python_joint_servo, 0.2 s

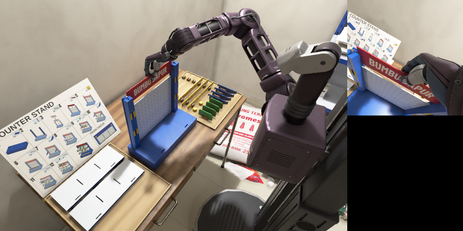R joints 130 38 -113 103 85 -62 85, 552 -83 336, 9 28 -96, 98 -20 4, 0, tips 12 33 105, 20 46 105, 5 45 105, -9 35 50, -18 34 45. Torso joints 572. Base. Camera 172 545 873, 29 -64 -72, -91 -41 0
arm.servo_j([2.261, 0.658, -1.972, 1.796, 1.477, -1.074, 1.487])
arm.gripper.move(0.000)
arm.move_thumb(0.012, 0.033, 0.105)
arm.move_index(0.020, 0.046, 0.105)
arm.move_middle(0.005, 0.045, 0.105)
arm.move_ring(-0.009, 0.035, 0.050)
arm.move_little(-0.018, 0.034, 0.045)
torso.move(0.572)
base.move(0.000, 0.000, 0.000)

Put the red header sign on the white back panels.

arm.servo_j([2.235, 0.663, -1.981, 1.813, 1.452, -1.062, 1.508])
arm.move_thumb(0.013, 0.039, 0.103)
arm.move_index(0.020, 0.044, 0.104)
arm.move_middle(0.005, 0.042, 0.104)
